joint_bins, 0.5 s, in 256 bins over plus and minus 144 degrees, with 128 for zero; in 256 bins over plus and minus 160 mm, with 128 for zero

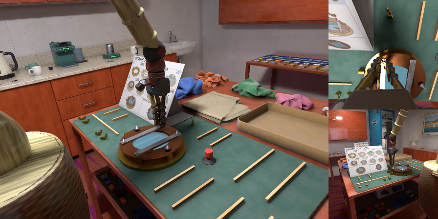R joints -9 18 38 90 0 33 5, 570 88 86, 0 0 -100, 8 -100 0, 14. Torso joints 258. Base. Camera 109 -586 487, 53 75 -40, 79 -61 -8

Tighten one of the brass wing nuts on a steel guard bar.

128 128 128 128 128 128 180 0 128 128 128 128
